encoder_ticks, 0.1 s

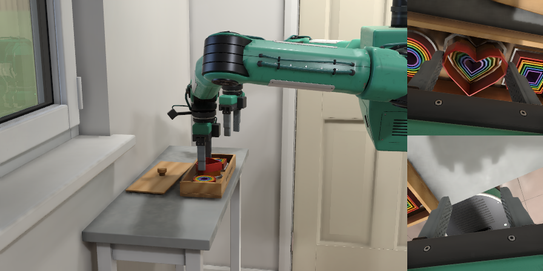R joints 90 52 -94 113 -92 86 -104, 534 -241 101, 0 1 -100, -26 -97 -1, 66. L joints 98 15 -111 91 98 -71 74, 579 0 59, -1 0 -100, 0 -100 0, 81. Torso joints 559. Base. Camera 296 1447 484, 19 -96 -23, -98 -19 -1
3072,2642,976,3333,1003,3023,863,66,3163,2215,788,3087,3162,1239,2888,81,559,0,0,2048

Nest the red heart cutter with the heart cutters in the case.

3072,2642,976,3333,1003,3023,863,66,3158,2212,784,3085,3155,1241,2890,71,559,0,0,2048
